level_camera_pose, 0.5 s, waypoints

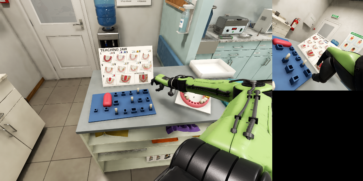R 123 534 631, -28 89 36, -59 -45 67, 19, tips 15 23 124, 15 71 125, 7 43 74, -10 40 66. Base. Head -42 42. Camera 663, 0 67 74, 100 0 0
R531634408472589536441455567019t500500500i500500500m500500500r500500500 B500500500 E500500

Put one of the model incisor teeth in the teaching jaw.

R488633391489593535488464593019m499500500
